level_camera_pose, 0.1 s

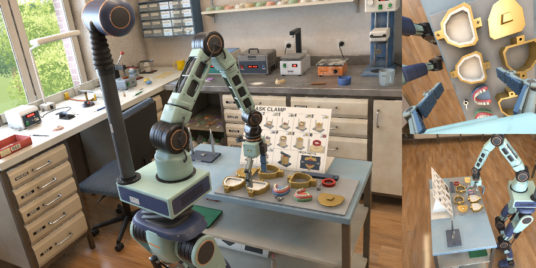R 134 824 1535, 0 100 0, 51 0 86, 138. Base. Camera 893, -5 36 93, 99 13 0
R534706634500600500551500586138 B500500500

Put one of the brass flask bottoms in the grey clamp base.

R533707635
